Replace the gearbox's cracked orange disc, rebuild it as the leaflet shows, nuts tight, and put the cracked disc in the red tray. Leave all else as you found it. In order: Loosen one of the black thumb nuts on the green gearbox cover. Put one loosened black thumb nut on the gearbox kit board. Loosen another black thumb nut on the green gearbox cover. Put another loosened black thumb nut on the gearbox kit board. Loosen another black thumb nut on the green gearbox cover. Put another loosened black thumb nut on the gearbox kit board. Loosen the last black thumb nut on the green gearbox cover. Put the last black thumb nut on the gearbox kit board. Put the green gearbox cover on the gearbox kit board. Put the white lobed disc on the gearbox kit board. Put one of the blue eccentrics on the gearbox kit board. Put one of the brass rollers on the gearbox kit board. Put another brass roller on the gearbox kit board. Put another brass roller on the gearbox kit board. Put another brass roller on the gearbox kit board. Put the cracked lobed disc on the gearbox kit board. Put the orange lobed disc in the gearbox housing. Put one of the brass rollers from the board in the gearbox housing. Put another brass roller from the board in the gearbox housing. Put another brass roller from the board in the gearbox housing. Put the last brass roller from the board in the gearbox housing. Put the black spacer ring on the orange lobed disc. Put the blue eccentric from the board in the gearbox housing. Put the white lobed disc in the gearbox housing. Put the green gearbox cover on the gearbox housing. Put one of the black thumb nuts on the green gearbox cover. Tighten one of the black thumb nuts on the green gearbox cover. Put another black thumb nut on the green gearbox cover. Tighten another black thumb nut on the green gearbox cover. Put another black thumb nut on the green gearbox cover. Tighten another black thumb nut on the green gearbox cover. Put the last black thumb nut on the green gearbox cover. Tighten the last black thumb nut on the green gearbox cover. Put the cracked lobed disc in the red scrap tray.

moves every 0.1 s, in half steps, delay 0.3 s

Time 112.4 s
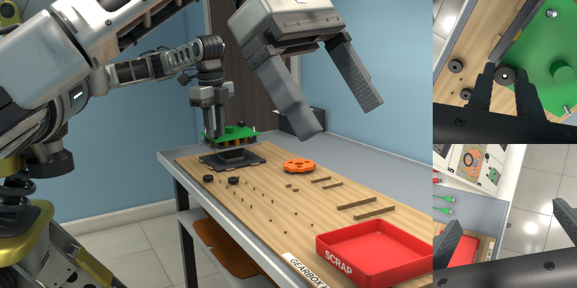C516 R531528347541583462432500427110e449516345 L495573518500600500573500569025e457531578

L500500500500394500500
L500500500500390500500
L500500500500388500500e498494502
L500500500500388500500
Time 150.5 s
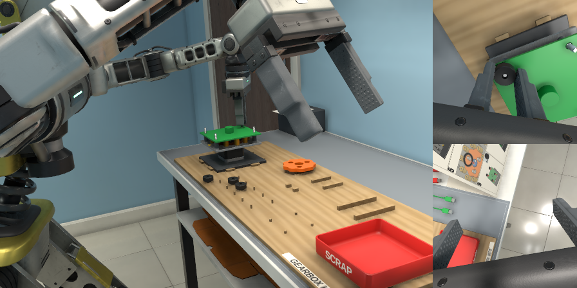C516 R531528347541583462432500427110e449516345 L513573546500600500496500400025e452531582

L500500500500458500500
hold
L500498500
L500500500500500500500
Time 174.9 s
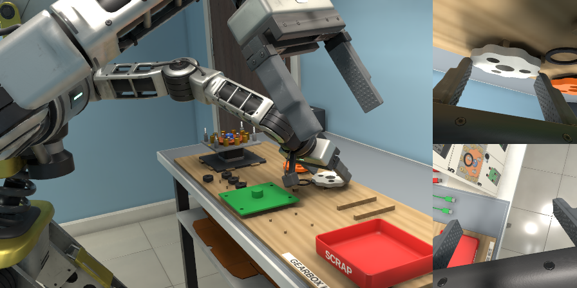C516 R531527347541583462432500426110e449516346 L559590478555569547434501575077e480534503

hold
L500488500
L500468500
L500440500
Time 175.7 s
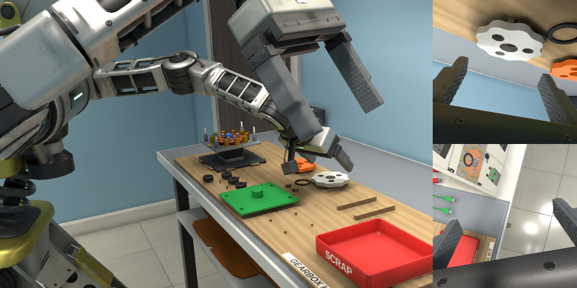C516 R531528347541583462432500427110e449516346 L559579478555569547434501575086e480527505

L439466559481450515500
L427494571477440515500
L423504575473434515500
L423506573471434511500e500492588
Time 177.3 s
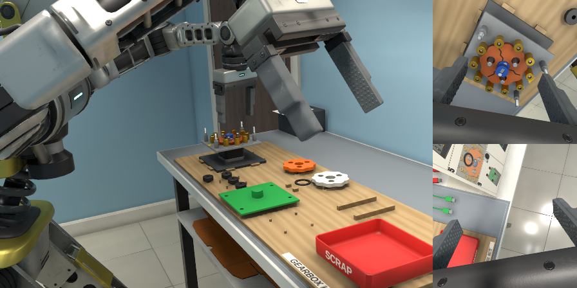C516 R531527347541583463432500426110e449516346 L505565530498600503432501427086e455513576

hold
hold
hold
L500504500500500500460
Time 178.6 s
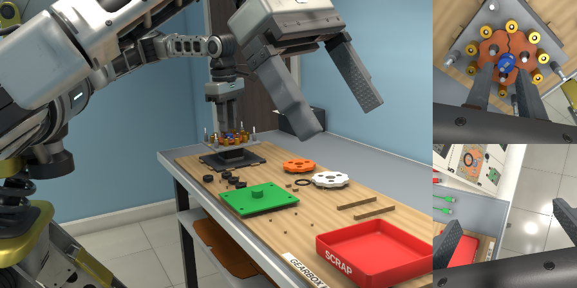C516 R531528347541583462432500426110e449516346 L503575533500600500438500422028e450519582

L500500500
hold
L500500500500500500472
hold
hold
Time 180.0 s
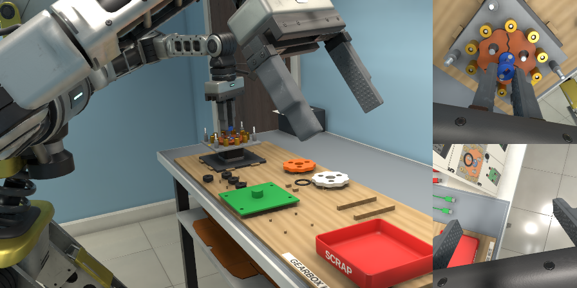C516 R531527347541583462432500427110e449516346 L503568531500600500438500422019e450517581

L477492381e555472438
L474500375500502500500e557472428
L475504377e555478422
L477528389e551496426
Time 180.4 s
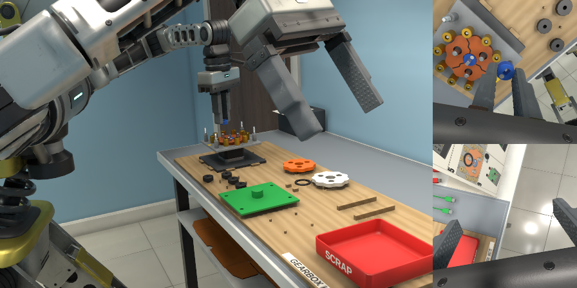C516 R531527347541583462432500427110e449516346 L498564508500600501437501422019e460512571

L482554409e545512436
L488586445e534530459
L497604478
L500598498
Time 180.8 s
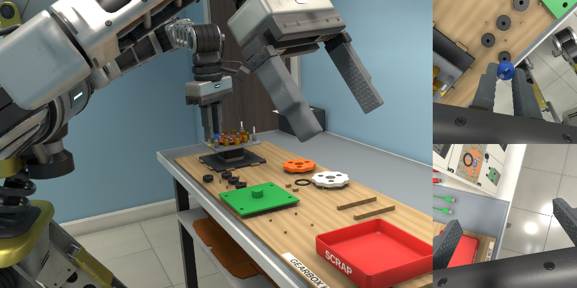C516 R531528347541583462432500427110e449516346 L493572486500600501437501422019e470510555

L500578502
L500552502
L500534500
L500516500
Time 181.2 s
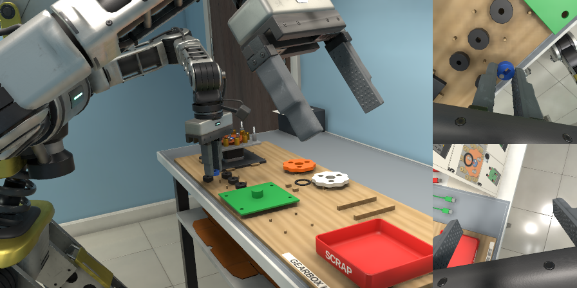C516 R531527347541583462432500426110e449516346 L493590485500600500437500422019e475519553

hold
hold
L500500500500500502514
L500500500500502500509
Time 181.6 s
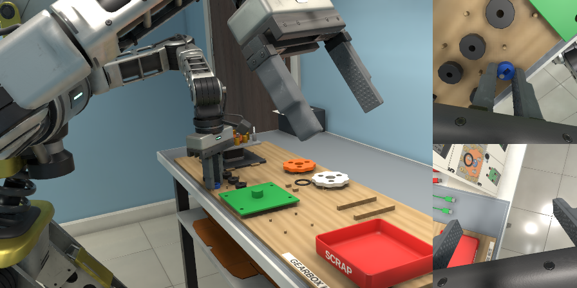C516 R531527347541583462432500426110e449516346 L493594485500600500437500422019e475521552

hold
L502500502500500500500
L500490502
L500470500
L500446500
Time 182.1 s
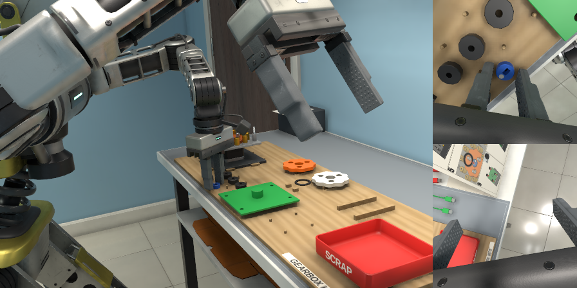C516 R531528347541583462432500427110e449516346 L493594485500600500436500423028e475522553

L500426500e490458500
L502410504e484450505
L505398514500504500500e479452511
L514412539500512500500
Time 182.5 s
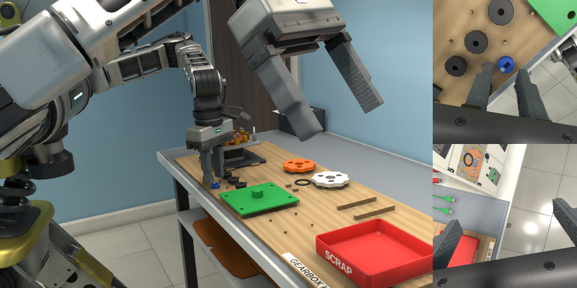C516 R531527347541583462432500426110e449516346 L493584485500600500437500423028e474516553

L525444573500520500500
L534474600500526502500
L539490612500528502500
L539500614502530500500e457518558
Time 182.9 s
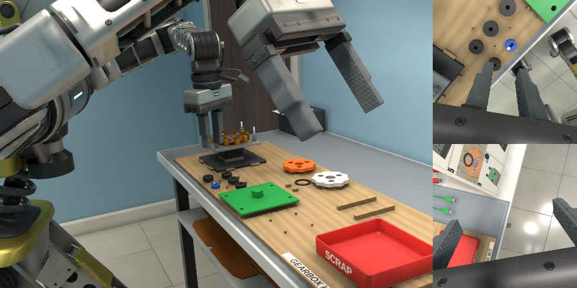C516 R531528347541583463432500427110e449516345 L495567491500600500432500427028e468510560

L539502614502530498500e458516550
L539500612500530500500e462516542
L537500610500528500500e468518535
L532514595502526500500e475518527
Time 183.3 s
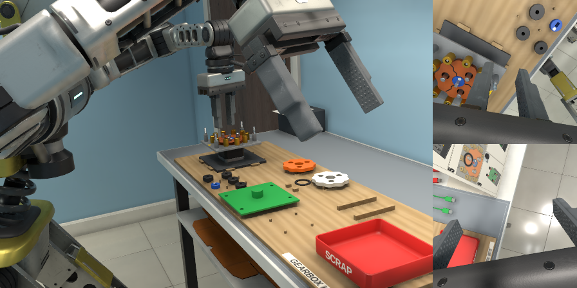C516 R531528347541583463432500426110e449516346 L505565517500600500417500445028e459514573

L525534573502520500500
L518546547502512500500
L509546520500506498500
L502540504
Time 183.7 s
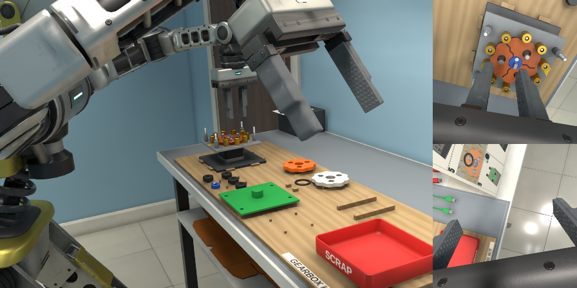C516 R531527347541583462432500426110e449516346 L511567536500600500409500459028e453518579

L500534500
L500524498
hold
hold
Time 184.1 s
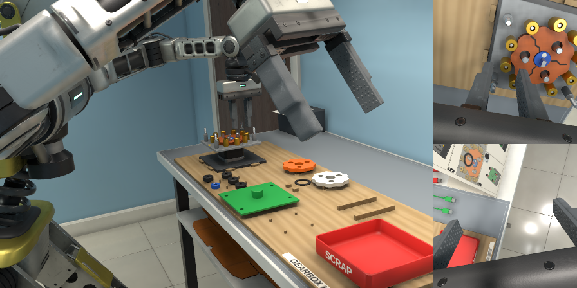C516 R531528347541583462432500427110e449516346 L513577540500600500407500463028e453522581

L500500500
hold
L500500500500500500472
hold
hold
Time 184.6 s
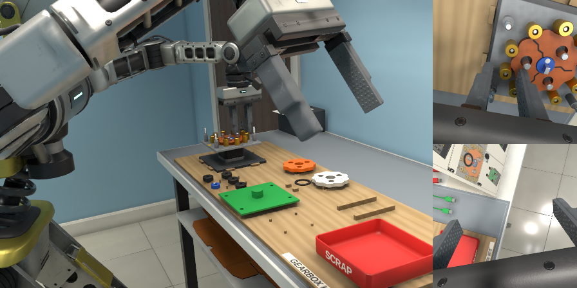C516 R531528347541583462432500427110e449516346 L513578540500600500407500463028e453523581

hold
L500492500
L500476500
L500460500
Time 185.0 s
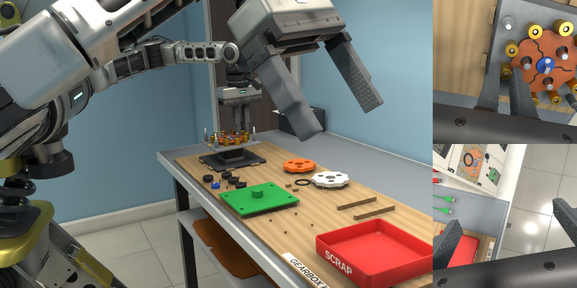C516 R531528347541583462432500426110e449516346 L513578540500600500407500463013e453523581

L500452498
L513448485e515474483
L534446463e536466462
L553458440
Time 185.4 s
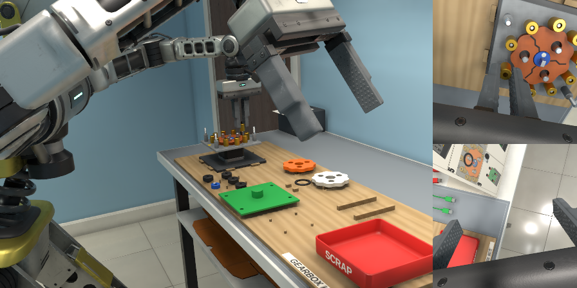C516 R531528347541583462432500426110e449516346 L513571540500600500407500463013e453520580

L569480423
L572512419
L565544427
L546576448
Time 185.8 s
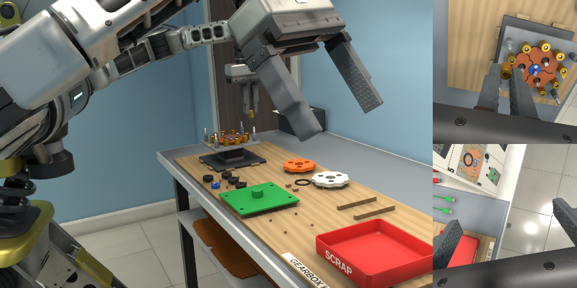C516 R531527347541583462432500427110e449516346 L523563528500600500407500463013e464515568

L525600475e523540477
L508604494
L500588502
L498562502
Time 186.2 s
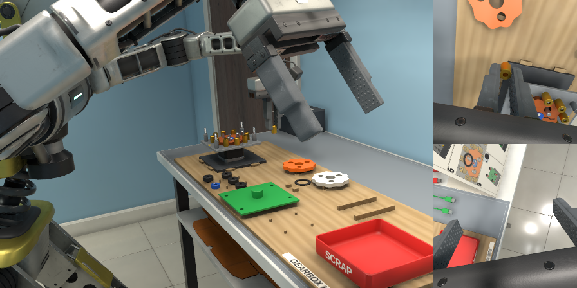C516 R531528347541583462432500427110e449516346 L533580517500600500407500463013e473521557

L500540500
L500522500
L500510500
hold
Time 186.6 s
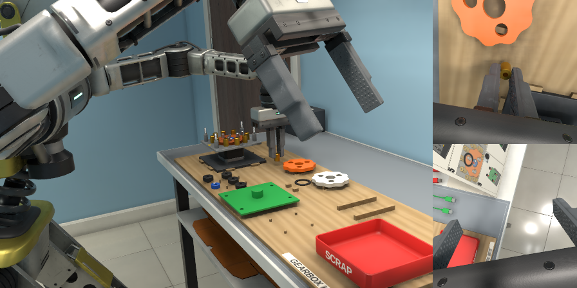C516 R531527347541583462432500426110e449516346 L533591517500600500407500463013e474528557

hold
L500500502500500500515
L500500502500500500511
L500500500
hold
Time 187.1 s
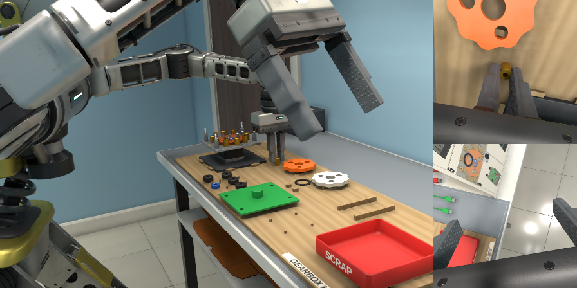C516 R531528347541583462432500426110e449516346 L533592517500600500407500463024e474529557

L500490498
L500470500
L500442500
L500420500e498460496
L492406506e490450504
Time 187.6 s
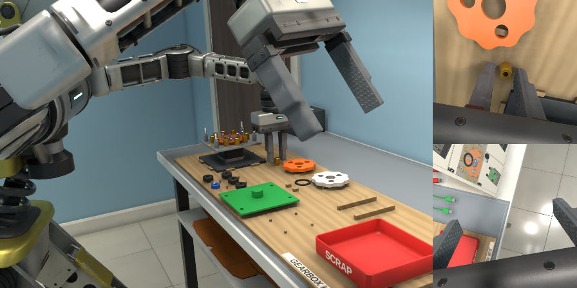C516 R531528347541583462432500427110e449516346 L533590517500600500407500463024e474527557

L477402517e479452519
L458422538e464464542
L437458557e449480566
L431498561
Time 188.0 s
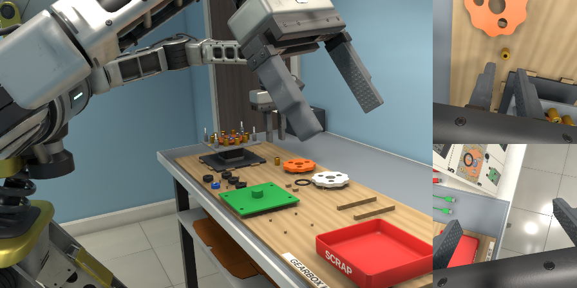C516 R531528347541583462432500427110e449516346 L532573518500600500407500463024e471518559

L442530549
L461548532
L483548515
L496540504
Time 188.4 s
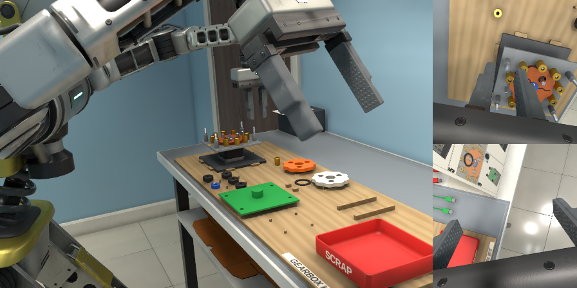C516 R531527347541583462432500426110e449516346 L518568530501600500407501463024e460517573

L500534500
L500524500
hold
L500502500
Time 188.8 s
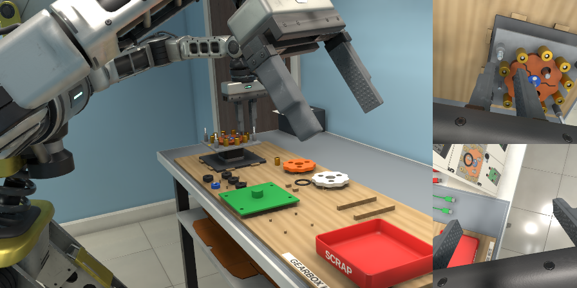C516 R531528347541583462432500427110e449516345 L516577532500600500407500463024e458521576

hold
hold
L500500500500500500476
hold
hold
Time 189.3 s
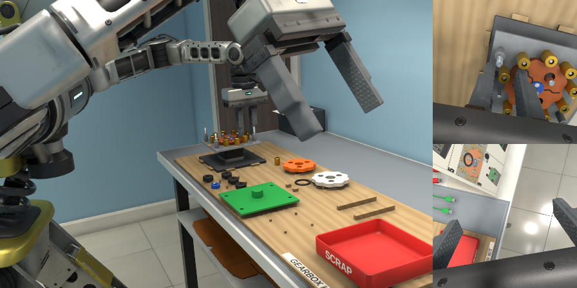C516 R531528347541583462432500427110e449516345 L516578532500600500407500463024e458522576

hold
L500492500
L500478500
L500464500
L500458498
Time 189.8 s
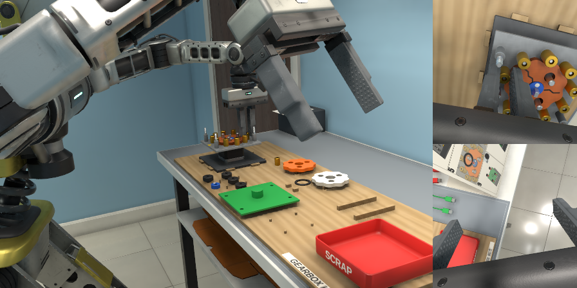C516 R531528347541583462432500427110e449516345 L516578532500600500407500463013e458522576

L507452488e509474484
L515444471e519466471
L526454447
L537482426
